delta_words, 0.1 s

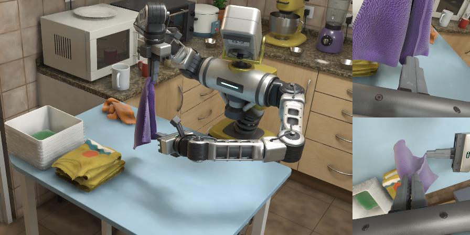R -43 560 1371, 0 100 0, 70 0 -72, 4. L -13 749 1317, -57 25 78, 81 0 59, 0. Base. Camera 906, 3 46 89, 100 -6 0

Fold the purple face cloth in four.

R right 0 tipaway 0 close 4 L right 0 open 1 B500500500
